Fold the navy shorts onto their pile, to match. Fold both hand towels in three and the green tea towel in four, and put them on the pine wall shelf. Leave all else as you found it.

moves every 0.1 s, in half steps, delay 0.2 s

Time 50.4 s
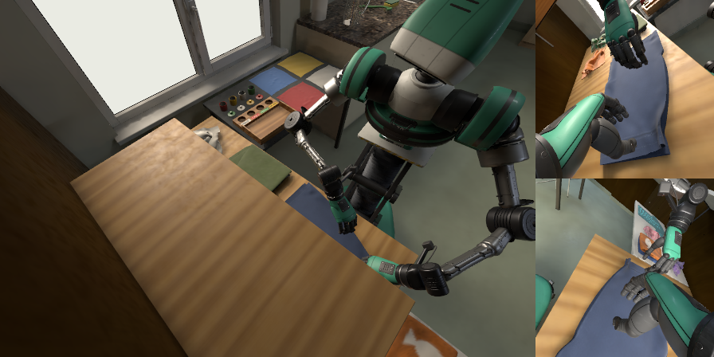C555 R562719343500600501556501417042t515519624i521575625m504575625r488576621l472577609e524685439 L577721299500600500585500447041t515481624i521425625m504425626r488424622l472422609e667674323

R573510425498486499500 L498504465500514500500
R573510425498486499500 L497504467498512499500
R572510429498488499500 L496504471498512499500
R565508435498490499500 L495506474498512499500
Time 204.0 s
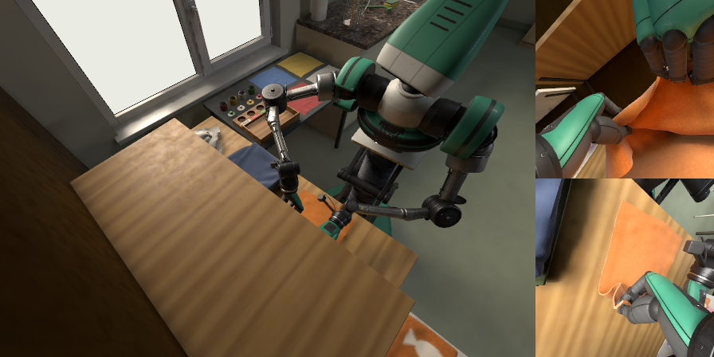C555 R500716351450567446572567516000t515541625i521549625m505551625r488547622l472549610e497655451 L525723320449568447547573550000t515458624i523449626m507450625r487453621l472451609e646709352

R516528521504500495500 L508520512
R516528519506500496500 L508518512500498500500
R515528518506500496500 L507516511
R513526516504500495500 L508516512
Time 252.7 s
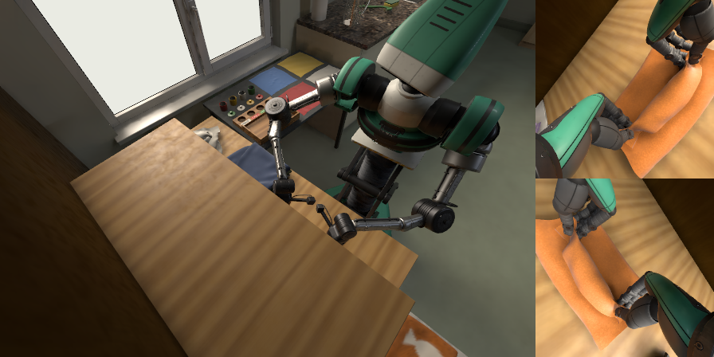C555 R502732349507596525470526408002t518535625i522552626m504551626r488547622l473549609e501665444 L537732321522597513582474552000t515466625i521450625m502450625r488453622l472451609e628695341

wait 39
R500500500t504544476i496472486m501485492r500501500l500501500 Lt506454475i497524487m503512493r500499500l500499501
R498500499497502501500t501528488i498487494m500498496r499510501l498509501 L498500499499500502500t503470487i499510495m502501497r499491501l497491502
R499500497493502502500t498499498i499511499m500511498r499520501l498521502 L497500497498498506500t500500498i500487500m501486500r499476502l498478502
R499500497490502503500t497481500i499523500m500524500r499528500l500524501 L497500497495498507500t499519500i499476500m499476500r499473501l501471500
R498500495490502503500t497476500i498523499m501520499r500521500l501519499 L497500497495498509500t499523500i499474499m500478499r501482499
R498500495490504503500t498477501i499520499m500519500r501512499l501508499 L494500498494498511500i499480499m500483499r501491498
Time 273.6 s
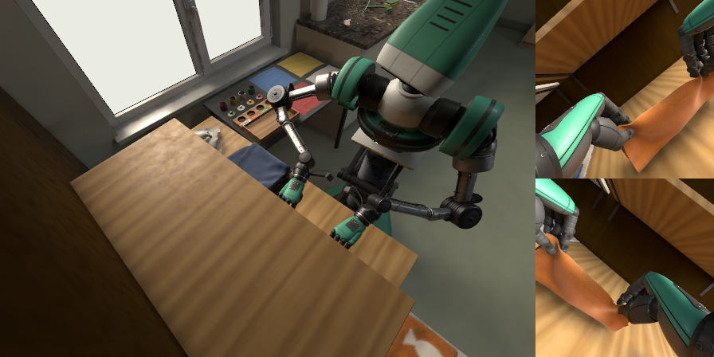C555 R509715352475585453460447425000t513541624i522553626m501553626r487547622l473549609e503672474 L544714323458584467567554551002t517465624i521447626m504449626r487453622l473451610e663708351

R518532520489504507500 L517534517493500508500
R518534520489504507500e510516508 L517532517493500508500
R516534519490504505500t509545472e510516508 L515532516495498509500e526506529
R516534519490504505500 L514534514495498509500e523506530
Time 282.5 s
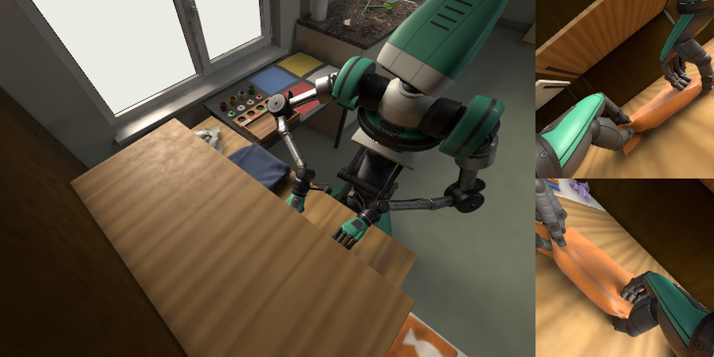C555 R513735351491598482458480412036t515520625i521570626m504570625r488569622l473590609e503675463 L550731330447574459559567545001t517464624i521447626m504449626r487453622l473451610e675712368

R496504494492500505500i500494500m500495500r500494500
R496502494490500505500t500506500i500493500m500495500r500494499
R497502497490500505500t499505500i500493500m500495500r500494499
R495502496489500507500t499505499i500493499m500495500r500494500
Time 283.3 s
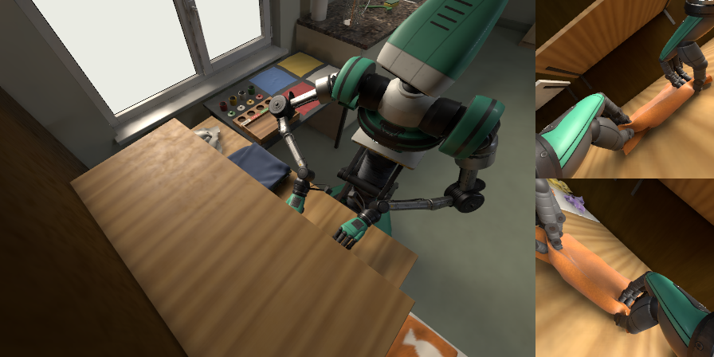C555 R512735349485594468460465416018t515526625i521558626m504559626r488557622l473590609e505678466 L550731330447574459559567545001t517464624i521447626m504449626r487453622l473451610e675712368

R498504499497500501500i500498499m500494500r500494500
R498504499m500494500r500494499
Rm500493499
Rm500492499
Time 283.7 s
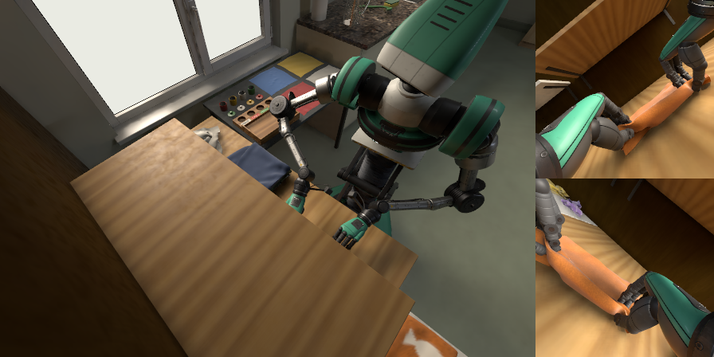C555 R512735349484593466460462417016t515525625i521556626m504555627r488551622l472590609e505679466 L550731330447574459559567545001t517464624i521447626m504449626r487453622l473451610e675712368

Rt501511498i500494499m500496498
Rt502528491i499485494m501492495l500499500
Rt505543480i498478489m501488492l500498501
Rt505544477i498477488m501487493
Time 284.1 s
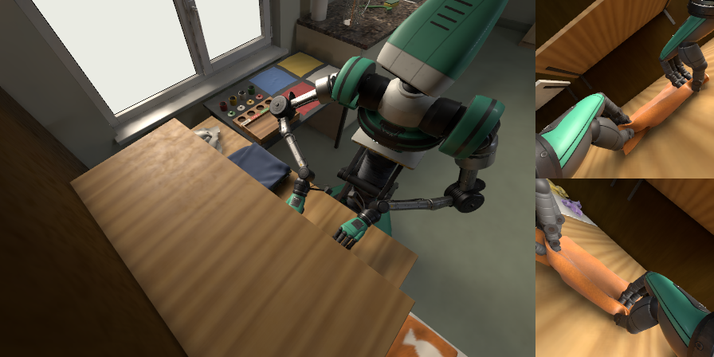C555 R512735349484593466460462417006t515531624i521552625m504550625r488548622l473589609e505679466 L550731330447574459559567545001t517464624i521447626m504449626r487453622l473451610e675712368

Rl500498501
hold
Rt505541478i497476488m501486493l500499500
R498500499t505541477m501485492l500501500
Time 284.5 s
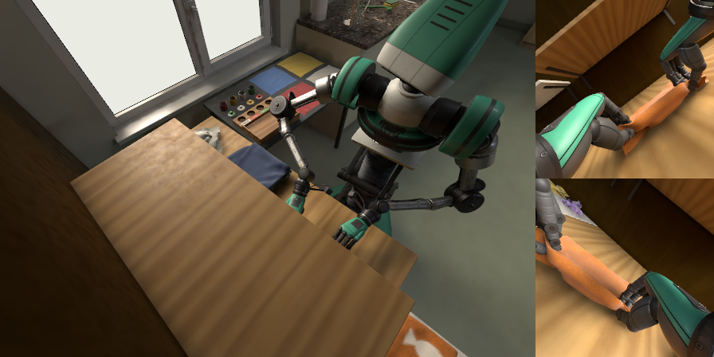C555 R512735349484593466460462417003t516534623i521553625m505550625r488548622l472587610e505679466 L550731330447574459559567545001t517464624i521447626m504449626r487453622l473451610e675712368

R498496499i497475487 L499496497
R499488502t505542476i497474487m501484492 L496490494501500498500
R499478502499502502500 L493482489504500495500
R499470502497502501500t506543476i497474487 L493478489507500492500
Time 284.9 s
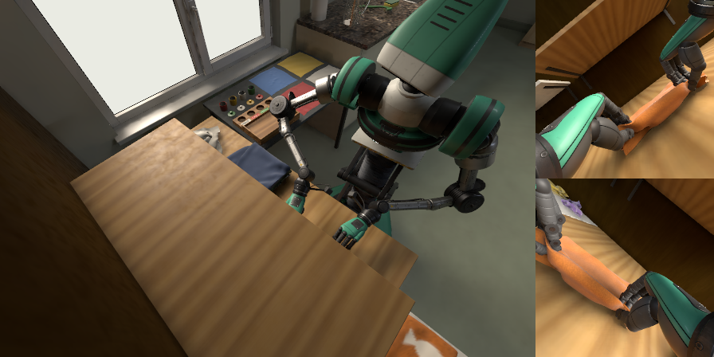C555 R512734349484593466460462417003t516533624i521552625m503549626r488548622l472587610e505679466 L550730330447575459559567545001t517464624i521447626m504449626r487453622l473451610e675712367

R502464501497502501500i497474487r500499500 L493472489508500490500
R503460503497502501500t506544476 L493468489508500490500
R503458503497502501500i497474486 L492466488508500490500
R503458503497502501500t506545475i497474486 L493466489508502490500
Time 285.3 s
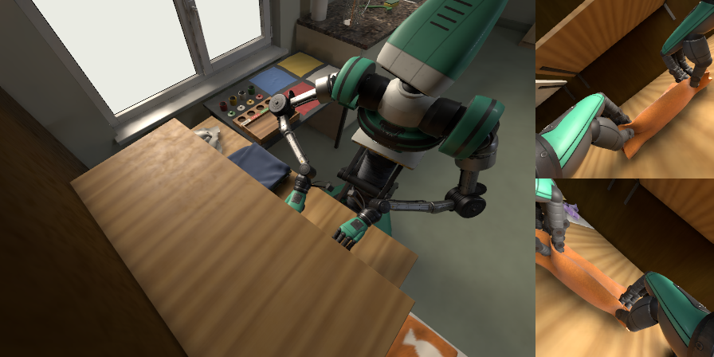C555 R512727349482592464459460418002t516533624i521551626m504549626r488548622l472587610e504677468 L549725327452580463563561548002t517464624i521447626m504449626r487453622l473451610e672710360

R503458503 L493464491508502490500
R502458505500502500500i497473486 L495462492506502489500
R504458506 L495460492506502489500
R506458507502502501500 L495460492508504490500
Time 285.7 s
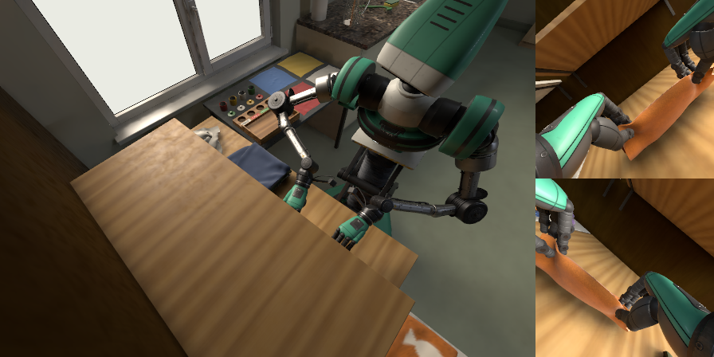C555 R512719350481591464458459419002t516533624i521551626m504549626r488548622l472587610e503674469 L547718325457585468568553551002t517465624i521447626m504449626r487453622l473451610e668708353

R506458507e491480501 L495460490508502490500
R505460508500502500500e491480501 L497460490508502490500t505455474
R505464508 L498462493505502491500m502515492
R505470508500502500500 L498468495505502493500e480484473
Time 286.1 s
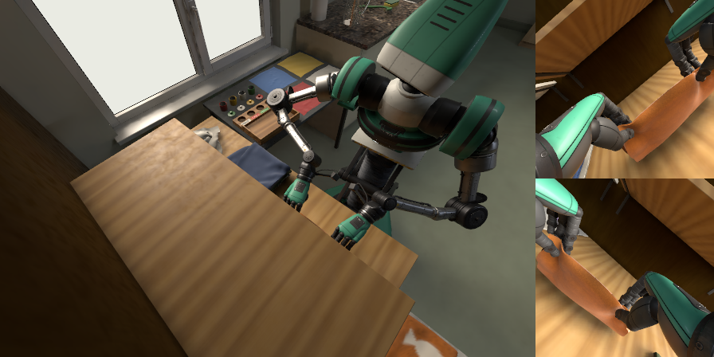C555 R514710351481591464457459419002t516532624i521550626m504549626r488548622l472587610e502671469 L547710324463589473572546552002t517465624i521447626m504449626r487453622l473451610e663705347

R504476506 L497474497504502495500
R503484503 L499482497i496530484m503515492
R501492503 L501492498501500498500
L501498498501500498500
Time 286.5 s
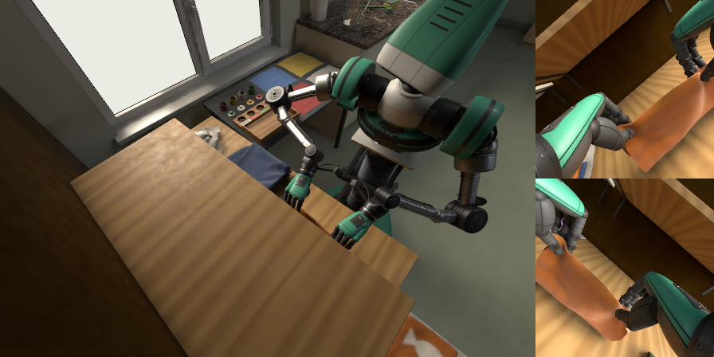C555 R515706352480591464456459420002t516532624i521550626m504549626r488548622l472587610e501669469 L546705323466591476574542552001t517465624i522447626m502450626r487453622l473451610e660703343

hold
hold
hold
Rt506546475
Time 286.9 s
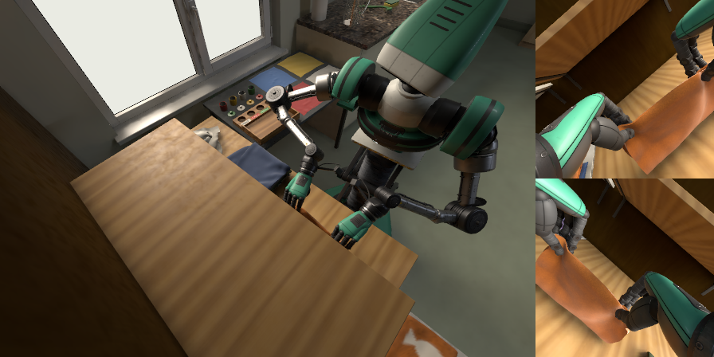C555 R515705353481591464456459420002t516533625i521550626m504549626r488548622l472587610e501669469 L546705323466591476575541552001t518465624i522447626m504449626r487453622l473451610e660703343

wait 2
Rt506546474
R500496500 L502496501
R504486501 L503488503
R507474505 L507476505
R511458506497500501500 L510458508499500502500
R514444507 L511444511
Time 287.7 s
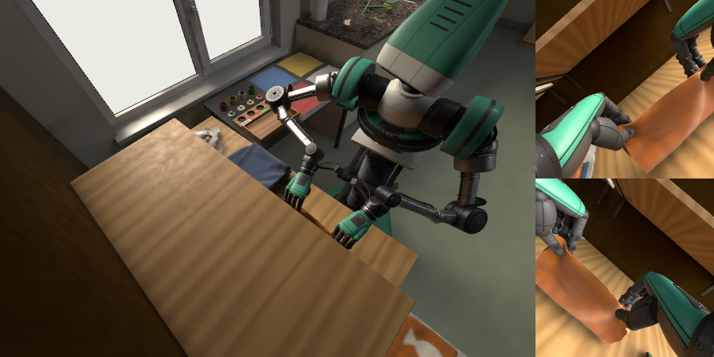C555 R515703353480591464456459420002t516533625i521550626m504549626r488548622l472587610e501669469 L547703324466591476574541552001t518465624i522447626m504449626r487453622l473451610e659703342

R517430506497500503500 L513432511499500502500
R517422506 L513424511499500502500
R518420504497500501500 L515418510499500504500
R518418504497500501500e491472484 L516418508
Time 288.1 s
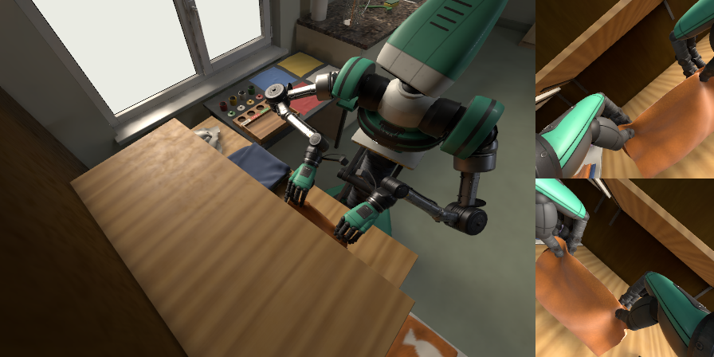C555 R518689354479590462457457421002t516533625i521550626m504549626r488547622l472587610e500665469 L549690325465590475574543552001t518465624i522447626m504449626r487453622l473451610e656701340

R519418505497500503500e490472481 L517418506497500501500
R518418504497500503500e491472478 L518416504497500501500
R516420504497500501500 L518418503497500503500
R514416503497500501500 L516416502
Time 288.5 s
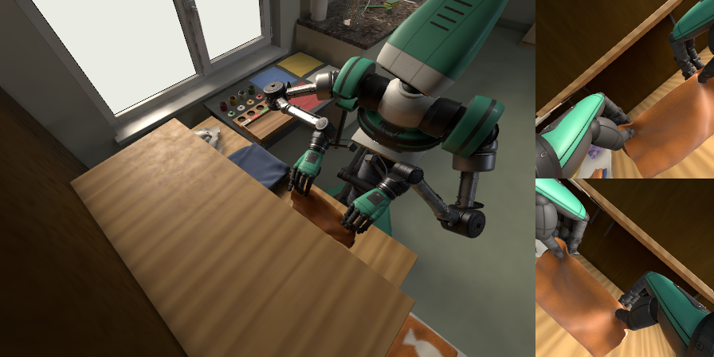C555 R522673355478589460457455422002t516533625i521550626m504549627r488547622l472587610e498660465 L552673327463589474573545552001t518465624i522447626m504449626r487453622l473451610e650696335

R512418502497500501500 L515416501499500504500
R511418500497500503500 L513416500
R507418498497500503500 L510416497497500503500
R505418498497500503500e496466471 L508416496497500503500
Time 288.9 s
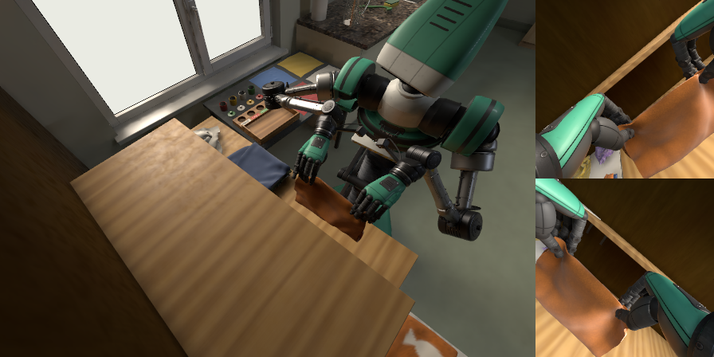C555 R524656355477588458458452423002t516533625i521551626m504549627r488547622l472587610e497655459 L555656327461588473571548551001t518465624i522447626m504449626r487453622l473451610e642690330

R505418498495500502500e498464471 L505416498497500503500
R503416497495500502500e500462470 L505416498499500504500m501516491
R503416497495500502500 L505416498498500506500
R503416497495500502500 L505416498496502505500
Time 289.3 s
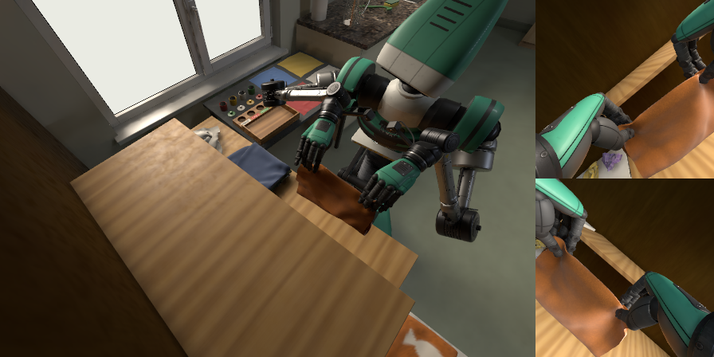C555 R525637354475586456459449424002t516533624i521551626m504549627r488547622l472587610e497648453 L556637326459586471570550550001t518465624i522447626m504449626r487453622l473451610e633679326

R503418499495500502500i497473485 L505416498496502505500
R503416499495500502500 L504416500496500505500
R503416499494500504500 L504416500496500505500
R503418499494500504500 L503418499496500505500e491426484
